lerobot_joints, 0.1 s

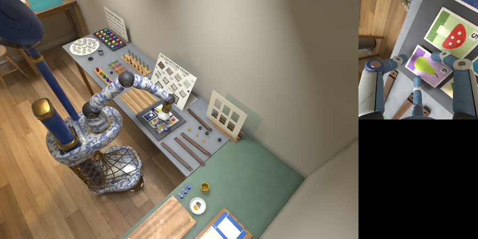R joints 19 46 -5 92 -10 65 -24, 428 -212 872, -42 -5 -91, 90 11 -42, 56, tips 0 -32 146, 34 17 146, -33 17 146. Torso joints 544. Base. Camera 48 -1035 2186, 33 49 -81, 83 -56 0
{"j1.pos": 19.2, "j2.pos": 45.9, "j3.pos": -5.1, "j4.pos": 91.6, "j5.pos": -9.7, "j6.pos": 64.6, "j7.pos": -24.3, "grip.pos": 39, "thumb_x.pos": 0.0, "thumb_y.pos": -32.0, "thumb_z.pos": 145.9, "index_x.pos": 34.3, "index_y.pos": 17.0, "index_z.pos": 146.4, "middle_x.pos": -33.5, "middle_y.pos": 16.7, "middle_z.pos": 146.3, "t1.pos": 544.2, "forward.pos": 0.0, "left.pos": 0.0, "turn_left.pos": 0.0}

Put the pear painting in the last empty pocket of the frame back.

{"j1.pos": 19.2, "j2.pos": 46.2, "j3.pos": -5.1, "j4.pos": 91.7, "j5.pos": -9.8, "j6.pos": 64.2, "j7.pos": -24.3, "grip.pos": 29, "thumb_x.pos": 0.0, "thumb_y.pos": -31.8, "thumb_z.pos": 145.8, "index_x.pos": 28.0, "index_y.pos": 15.9, "index_z.pos": 145.0, "middle_x.pos": -26.7, "middle_y.pos": 15.4, "middle_z.pos": 144.9, "t1.pos": 544.2, "forward.pos": 0.0, "left.pos": 0.1, "turn_left.pos": 0.0}
